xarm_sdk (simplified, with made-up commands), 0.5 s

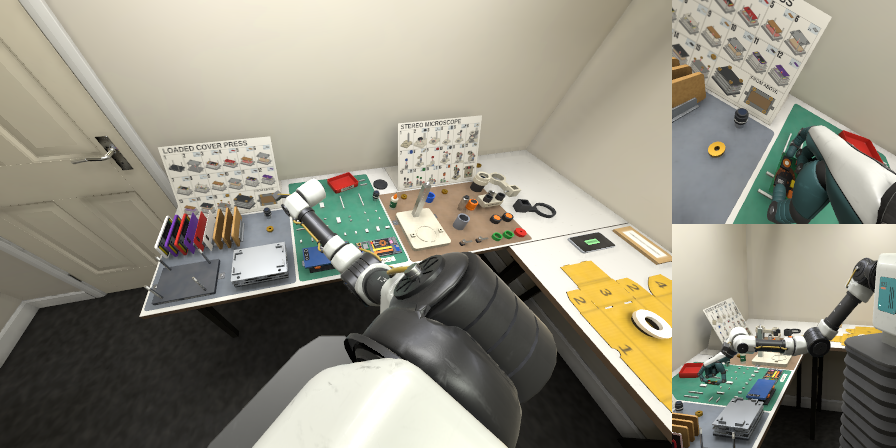R 578 -398 856, 11 18 -98, 84 -54 -1, 25, tips 16 19 107, 17 74 107, 6 45 63, -10 42 56, -22 41 51. Base. Head -47 49. Camera 50 -61 1504, 45 -48 -76, -73 -69 1
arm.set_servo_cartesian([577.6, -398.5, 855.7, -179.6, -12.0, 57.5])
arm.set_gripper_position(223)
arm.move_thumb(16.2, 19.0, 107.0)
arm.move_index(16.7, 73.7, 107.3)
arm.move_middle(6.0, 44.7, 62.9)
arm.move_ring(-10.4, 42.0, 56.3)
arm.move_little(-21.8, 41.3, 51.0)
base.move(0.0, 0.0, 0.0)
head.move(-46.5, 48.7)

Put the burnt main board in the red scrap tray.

arm.set_servo_cartesian([520.2, -480.9, 894.1, -179.6, -12.0, 40.7])
arm.set_gripper_position(87)
arm.move_thumb(16.3, 24.9, 105.4)
arm.move_index(17.5, 67.4, 105.4)
arm.move_middle(6.0, 44.8, 62.9)
arm.move_ring(-10.6, 42.2, 56.1)
arm.move_little(-21.3, 41.4, 50.8)
